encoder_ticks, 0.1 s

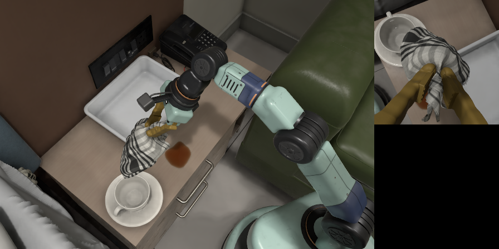R joints -28 41 46 25 74 125, 402 287 199, 8 50 -86, 99 -16 0, 4. Torso joints 299. Camera 64 370 811, 45 -23 -86, -39 -92 4
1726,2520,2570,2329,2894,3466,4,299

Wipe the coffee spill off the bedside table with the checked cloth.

1734,2540,2567,2281,2954,3392,0,299
